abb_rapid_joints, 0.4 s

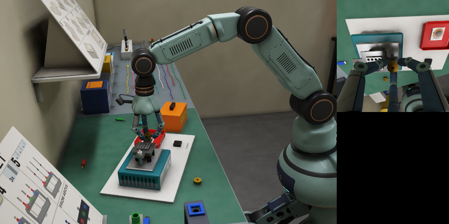R joints -2 23 77 -1 68 144, 543 17 943, 1 0 -100, -78 -62 0, 27, tips 0 -22 146, 19 10 146, -18 12 146. Torso joints 151. Base. Camera 558 987 1469, -8 -90 -42, -99 11 -4
MoveAbsJ [-2.0,23.2,76.8,-0.7,68.3,143.8], vmax, fine, tool0;
g_MoveTo 27.3;
Set_thumb [0.0,-21.8,145.8];
Set_index [19.3,9.7,146.0];
Set_middle [-17.7,12.4,146.4];
Set_torso [151.4];
Set_base [0.0,0.0,0.0];

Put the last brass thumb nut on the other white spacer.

MoveAbsJ [-4.2,17.9,81.4,-1.0,68.8,120.4], vmax, fine, tool0;
g_MoveTo 43.7;
Set_thumb [0.0,-30.1,146.9];
Set_index [26.0,15.0,146.0];
Set_middle [-25.7,15.2,146.5];
Set_base [0.1,0.0,0.0];
